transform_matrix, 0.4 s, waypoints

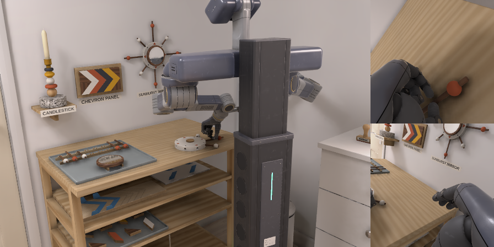R 545 -375 183, -7 59 -80, 64 64 42, 96, tips 15 -12 123, 21 106 124, 4 106 125, -13 107 122, -28 104 102. L 459 -92 9, -2 13 -99, -99 -10 0, 1, tips 17 -35 107, 18 -59 108, 6 -43 74, -10 -40 66, -22 -39 60. Base. Camera -1068 642 580, 90 -35 -27, -37 -93 -3
right matrix: -0.766 0.639 -0.070 0.545 0.484 0.644 0.592 -0.375 0.424 0.420 -0.803 0.183; gripper: 0.096; thumb: 0.015 -0.012 0.123; index: 0.021 0.106 0.124; middle: 0.004 0.106 0.125; ring: -0.013 0.107 0.122; little: -0.028 0.104 0.102
left matrix: 0.099 -0.995 -0.018 0.459 -0.986 -0.100 0.132 -0.092 -0.133 0.005 -0.991 0.009; gripper: 0.001; thumb: 0.017 -0.035 0.107; index: 0.018 -0.059 0.108; middle: 0.006 -0.043 0.074; ring: -0.010 -0.040 0.066; little: -0.022 -0.039 0.060
base: 0.000 0.000 0.000

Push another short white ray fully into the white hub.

right matrix: -0.766 0.639 -0.070 0.545 0.484 0.645 0.591 -0.375 0.423 0.419 -0.803 0.183
left matrix: 0.099 -0.995 -0.017 0.459 -0.986 -0.101 0.131 -0.091 -0.132 0.004 -0.991 0.003; gripper: 0.000; thumb: 0.017 -0.036 0.106; index: 0.019 -0.054 0.107; ring: -0.010 -0.040 0.065; little: -0.021 -0.039 0.059
